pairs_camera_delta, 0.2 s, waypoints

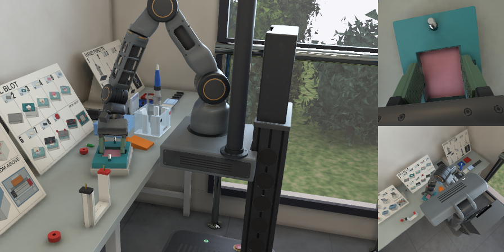R -258 80 1260, -1 99 -15, -100 -3 -8, 57. Base. Camera 605, 4 -93 -37

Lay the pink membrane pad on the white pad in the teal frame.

position x=+1 y=+0 z=+0 rotation rx=+0.7 ry=+0.2 rz=-0.1 grip=+9 | base forward=+0 left=+0 turn_left=+0.0
